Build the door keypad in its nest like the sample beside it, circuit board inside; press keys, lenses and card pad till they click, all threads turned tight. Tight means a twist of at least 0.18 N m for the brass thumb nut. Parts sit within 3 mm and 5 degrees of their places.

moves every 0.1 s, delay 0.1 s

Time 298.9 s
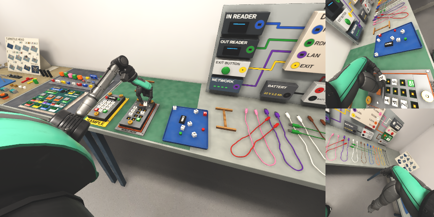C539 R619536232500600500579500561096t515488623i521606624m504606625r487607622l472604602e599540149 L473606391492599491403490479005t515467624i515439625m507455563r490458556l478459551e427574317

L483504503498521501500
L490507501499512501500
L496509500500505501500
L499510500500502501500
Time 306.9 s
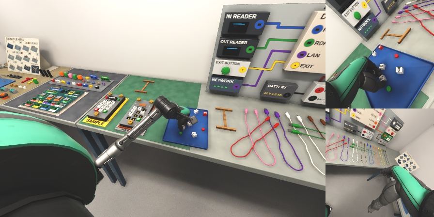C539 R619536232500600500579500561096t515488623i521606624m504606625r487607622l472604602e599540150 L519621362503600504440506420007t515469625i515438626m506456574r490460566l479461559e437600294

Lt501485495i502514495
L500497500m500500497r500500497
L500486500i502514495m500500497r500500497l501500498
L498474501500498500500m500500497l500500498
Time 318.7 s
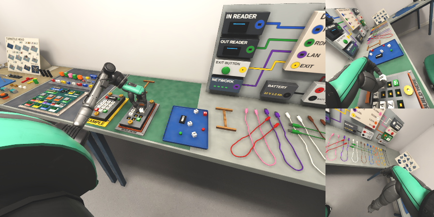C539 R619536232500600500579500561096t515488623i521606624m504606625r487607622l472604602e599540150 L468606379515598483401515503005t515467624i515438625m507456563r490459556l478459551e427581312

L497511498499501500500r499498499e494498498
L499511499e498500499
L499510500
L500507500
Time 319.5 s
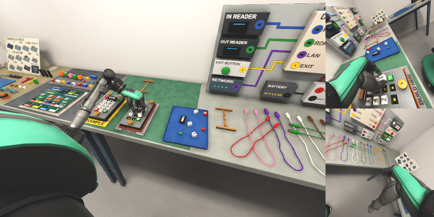C539 R619536232500600500579500561096t515488623i521606624m504606625r487607622l472604602e599540150 L466613378514597482401515504005t515467624i515438625m507455563r490457555l478458551e424581310

hold
hold
L500501501502506498500
L500503502504511497500
L501504502503508498500
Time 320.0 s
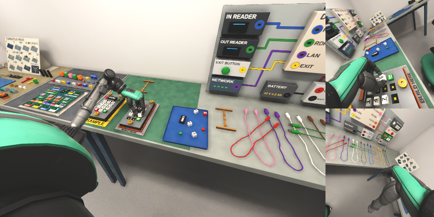C539 R619536232500600500579500561096t515488623i521606624m504606625r487607622l472604602e599540150 L466613378515597483402517510005t515467624i515438625m507455563r490457555l478458551e424581311

L500503501501503499500
L499502501
L498501502
L499501502501500501500
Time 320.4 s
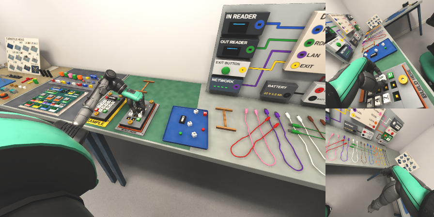C539 R619536232500600500579500561096t515488623i521606624m504606625r487607622l472604602e599540149 L466614379516597484403518515005t515467624i515438625m507455563r490457555l478458551e426580313

L500501500503500502500
L501501498507500504500
L502501496510500505500t500491497i502511496
L502501495509500504500t500497499i501504499
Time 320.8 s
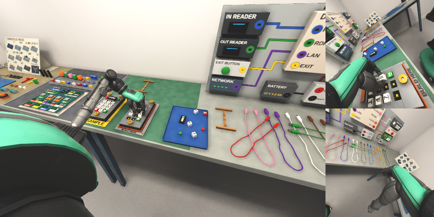C539 R619536232500600500579500561096t515488623i521606624m504606625r487607622l472604602e599540150 L466615379512599491402513516005t516467624i515438625m507455563r490457555l478458551e424581311

L502500496507500503500t500501500i500499500
Li499498500
L501498500t500501500i499498500
L500496500t500502500i500498500
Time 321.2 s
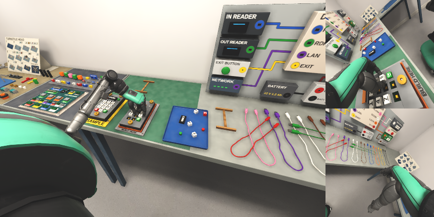C539 R619536232500600500579500561096t515488623i521606624m504606625r487607622l472604602e599540150 L467615378508600499402508517008t515468624i515436625m507455563r490457555l478458551e421583307

L500495500500500501500t499500500i500502500m499501511r500503511l501503509
L501494499500500504500i501504500
L501493499501500508500
L501496499i500505500
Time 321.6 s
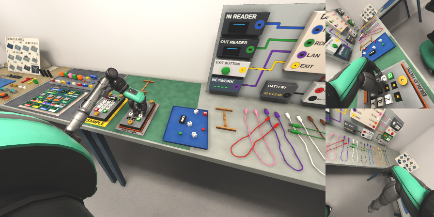C539 R619536232500600500579500561096t515488623i521606624m504606625r487607622l472604602e599540149 L467613378504600499402504517007t515469624i516438625m506457573r490460565l479461559e421582308

Li500504500m500500501
Li500505500
L500502500i501505500
L500503500t501500500i501505500
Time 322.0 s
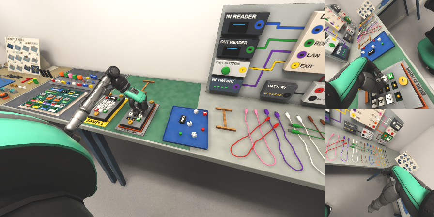C539 R619536232500600500579500561096t515488623i521606624m504606625r487607622l472604602e599540150 L467612378500600500401500517004t514469624i516443626m506457574r490460566l479461560e420581308

L500504500i501505500
L500505500t501496499i500502499
L500506500t501491498i501507497m500500498r500500498l500499498
L499505500m500500497r500500497
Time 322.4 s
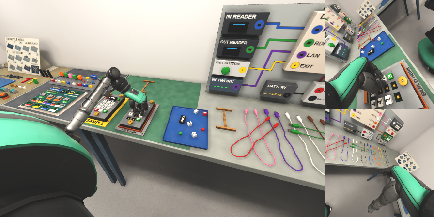C539 R619536232500600500579500561096t515488623i521606624m504606625r487607622l472604602e599540150 L467614378501600500401501517000t515467624i517447626m506457574r490460566l479461560e421582308

Lm500500497l501500497
Lm500500497r500500497l501500497
Lm500500497
hold
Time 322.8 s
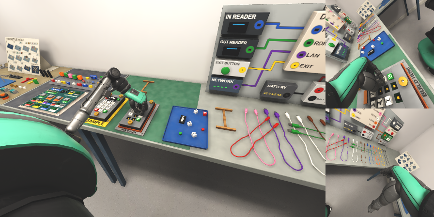C539 R619536232500600500579500561096t515488623i521606624m504606625r487607622l472604602e599540150 L467614378501600500401501517000t516463623i517448625m506456570r490460563l479461556e421582308

L498502500t500500499i500500499m501500500l500500501
L498499500t500506501i499491501m500500502r500500502l500500502
L498495500t499510501i498485501m500500505r500501503
L500490500t499510501i498486501m500501504r500500502l500500502
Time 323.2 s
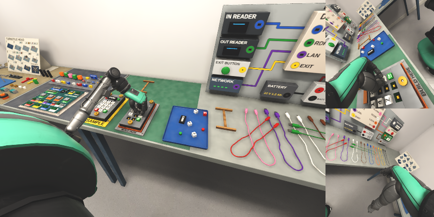C539 R619536232500600500579500561096t515488623i521606624m504606625r487607622l472604602e599540149 L467613378500600500401500517000t516465624i516444625m506456570r490460563l479461557e421582308

L507483499500502500500m500500502r500500502l500500502
L517479497500506500500m500500501
L535487495499514500500i500499500
L551499493499520499500r500500501
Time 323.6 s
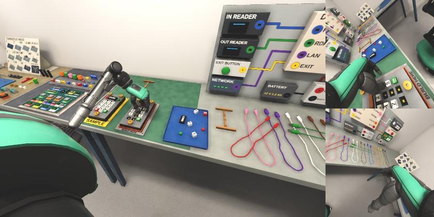C539 R619536232500600500579500561096t515488623i521606624m504606625r487607622l472604602e599540150 L472607377500600500403500523014t515473624i515433625m506457574r490460565l478461559e422580310

L560504492499523499500
L562505491499523499500e540491520
L561505491499523498500e543488519
L560505491500523498500e549487516
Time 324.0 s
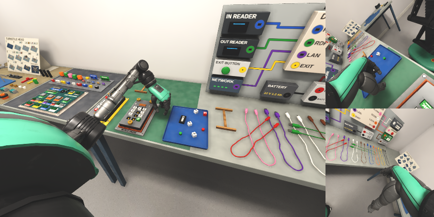C539 R619536232500600500579500561096t515488623i521606624m504606625r487607622l472604602e599540149 L497608373501600498416502554014t515474624i515433625m506457574r490460566l478461559e438578319

L560504491500523498500
L557505492500521498500
L547507494499517499500
L534509496500513499500
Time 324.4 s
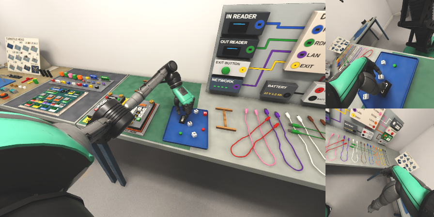C539 R619536232500600500579500561096t515488623i521606624m504606625r487607622l472604602e599540150 L522611370503600496438505578014t515474624i515433625m506457574r490460566l478461559e460571325

L518510498500507499500
L506510499
L500507500
L499504500501500500500
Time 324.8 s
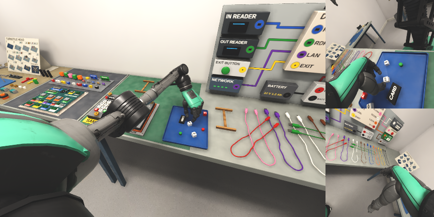C539 R619536232500600500579500561096t515488623i521606624m504606625r487607622l472604602e599540150 L529615369503600495445506583014t515474624i515433625m506457574r490460566l478461559e473564325

L499502501
hold
L500500500
hold
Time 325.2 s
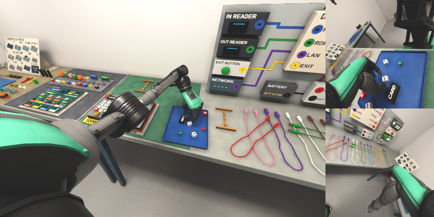C539 R619536232500600500579500561096t515488623i521606624m504606625r487607622l472604602e599540150 L529616369503600496445505584014t515474624i515433625m506457574r490460566l478461559e473565325

hold
hold
L501505499500501500500
L502510498
L501513499
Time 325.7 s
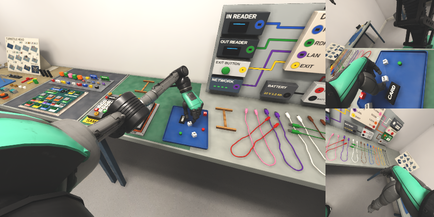C539 R619536232500600500579500561096t515488623i521606624m504606625r487607622l472604602e599540150 L529617368503600496446505584014t515474624i515433625m506457574r490460566l478461559e473565325

L500512500t500498500i500503500
Lt500492500i500508500
Lt500496500i500505500
L500500500t501495499i501505498m500500499r500500499
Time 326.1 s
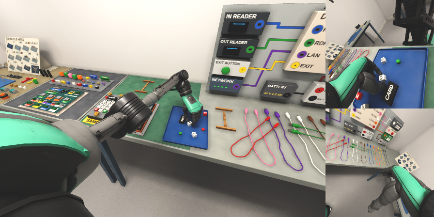C539 R619536232500600500579500561096t515488623i521606624m504606625r487607622l472604602e599540149 L529621368503600496446505584008t515470624i515437626m506457574r490460566l478461559e475565324

Lt501490498i502510497m500500497r500500497l501500497
Lt501486496i502513496
L500497500m500500497r500500497
L500486499t501487496i502512496m500500497r500500497l501499498
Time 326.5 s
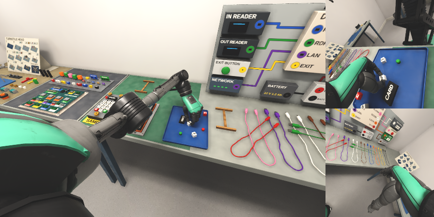C539 R619536232500600500579500561096t515488623i521606624m504606625r487607622l472604602e599540150 L529621368503600496446505584004t515467624i516440625m507456572r490460563l479461557e475565324

L499474500499499500500i502513496m500500497l501499498
L491466502499490499500m500500497r500500497l500499498
L480465504498480498500m500500497r500500497l500500498
L469478506497471498500
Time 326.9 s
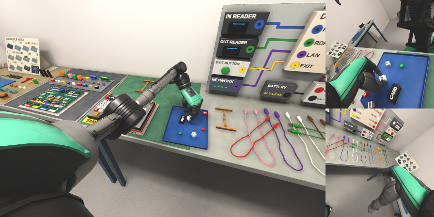C539 R619536232500600500579500561096t515488623i521606624m504606625r487607622l472604602e599540150 L527610369504600496438506578004t515467624i516441625m507456568r490460560l479460554e469567325

L465491508497465497500m500500497r500499497l500499498
L463499509496462497500
L463500508496462497500m500500497l500499498
L464500508497462497500
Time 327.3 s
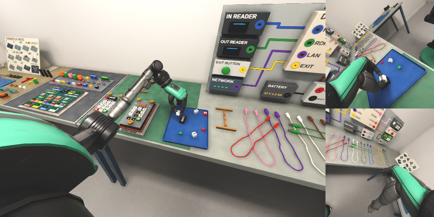C539 R619536232500600500579500561096t515488623i521606624m504606625r487607622l472604602e599540149 L515606372509599495411511544004t515467624i516441625m507456565r490459557l478459552e448579320

L464500508497462497500m500499498r500499499
L464500508497462497500
L465500508497462497500
L465500509497463497500r500498499
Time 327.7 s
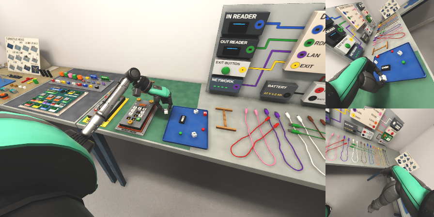C539 R619536232500600500579500561096t515488623i521606624m504606625r487607622l472604602e599540150 L497606376516599499403516483004t515467624i516441625m507455563r490459556l478459551e429587308

L465500509497463497500
L465500509497462497500
L466499508497462497500
L466500508497462497500
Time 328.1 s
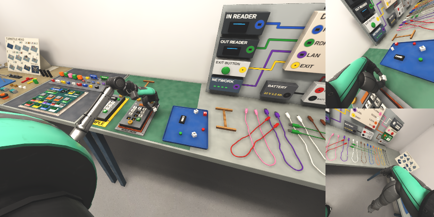C539 R619536232500600500579500561096t515488623i521606624m504606625r487607622l472604602e599540150 L484606380520598504423518439004t515467624i516441625m507455563r490457556l478459551e418591295

L465500509496463498500e503513479
L466500509496464498500
L470501508497466498500
L478504506498474499500
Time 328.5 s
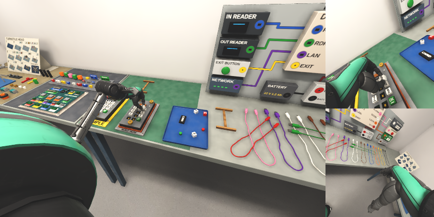C539 R619536232500600500579500561096t515488623i521606624m504606625r487607622l472604602e599540150 L467605384520597512473517405004t515467624i516441625m507455563r490457556l478459551e418596286

L485507504498483499500
L493509502499491500500
L498511501
L500511500
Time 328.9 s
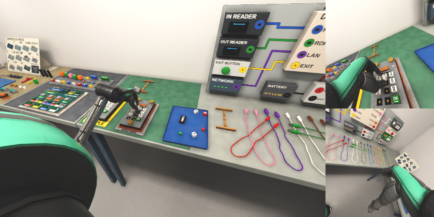C539 R619536232500600500579500561096t515488623i521606624m504606625r487607622l472604602e599540150 L461608386518597515495516401004t515467624i516441625m507455563r490457556l478459551e421599283

L500509500
L500506500
L500503500
L500502500
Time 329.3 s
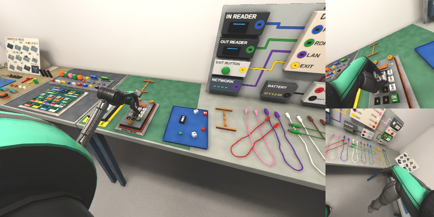C539 R619536232500600500579500561096t515488623i521606624m504606625r487607622l472604602e599540150 L461612386518597515495516401004t515467624i516441625m507455563r490457556l478459551e421599282

hold
hold
hold
L499503500500505501500
L498506500500509501500
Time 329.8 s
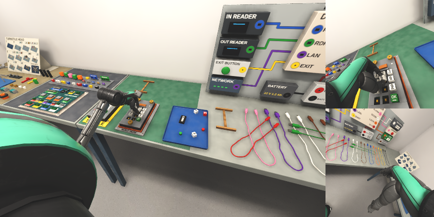C539 R619536232500600500579500561096t515488623i521606624m504606625r487607622l472604602e599540150 L461612386518597515495516401004t515467624i516441625m507455563r490457556l478459551e421599281

L498506500500507501500
L499504500
L498502499
L497501498
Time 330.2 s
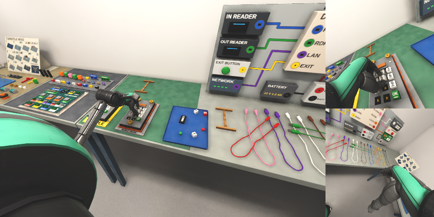C539 R619536232500600500579500561096t515488623i521606624m504606625r487607622l472604602e599540149 L461614386517598513486515402004t515467624i516441625m507455563r490457556l478459551e419598281

L498501499500500501500
L500502500499500503500
L503502501496500507500
L504502502494500510500t501491497i502510497
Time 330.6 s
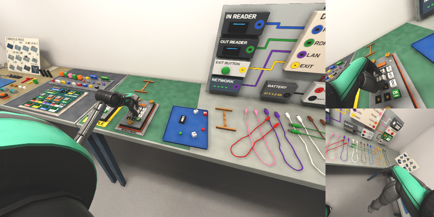C539 R619536232500600500579500561096t515488623i521606624m504606625r487607622l472604602e599540150 L460615385516598513485515402004t515467624i516440625m507455563r490457556l478459551e419598281

L504501502495500509500t500497499i500503499
L503500501497500507500t500501500i500499500
L502500501498500504500t500501500i500498500
L501500501t500501500i499497500
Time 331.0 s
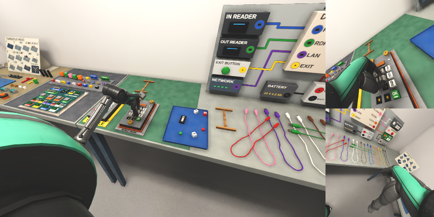C539 R619536232500600500579500561096t515488623i521606624m504606625r487607622l472604602e599540150 L461615386503600506484506401006t515468624i516440625m507455563r490457556l478459551e419596288

L501498501t500501500i499496500
L501496500t500501500
L501494501497500501500i499496501
L500494501495500502500t500497500i500500501m499501512r500503510l501502509
